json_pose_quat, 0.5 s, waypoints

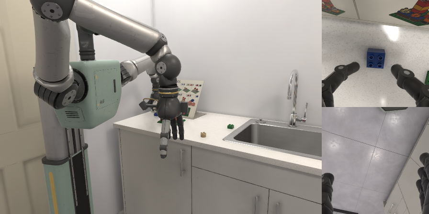R 462 -230 199, 0 0 -100, 0 100 0, 126, tips 0 -75 145, 23 74 147, 0 74 147, -23 74 147. L 96 813 49, -2 1 -100, 93 -38 -2, 48, tips 0 34 145, 23 -101 131, 0 -32 146, -23 -102 129. Base. Camera 633 -903 468, -27 94 -22, 96 27 -3
{"right": {"position": [0.462, -0.230, 0.199], "rotation": [0.001, 0.000, -1.000, 0.000], "gripper": 0.126, "thumb": [0.000, -0.075, 0.145], "index": [0.023, 0.074, 0.147], "middle": [0.000, 0.074, 0.147], "ring": [-0.023, 0.074, 0.147]}, "left": {"position": [0.096, 0.813, 0.049], "rotation": [0.009, -0.830, -0.557, 0.007], "gripper": 0.048, "thumb": [0.000, 0.034, 0.145], "index": [0.023, -0.101, 0.131], "middle": [0.000, -0.032, 0.146], "ring": [-0.023, -0.102, 0.129]}, "base": [0.000, 0.000, 0.000]}

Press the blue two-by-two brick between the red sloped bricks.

{"right": {"position": [0.462, -0.231, 0.198]}, "left": {"position": [0.097, 0.815, 0.033], "rotation": [0.010, -0.828, -0.561, 0.007], "gripper": 0.038, "thumb": [0.000, 0.029, 0.145], "index": [0.023, -0.103, 0.129], "middle": [0.000, -0.027, 0.146], "ring": [-0.023, -0.102, 0.130]}}
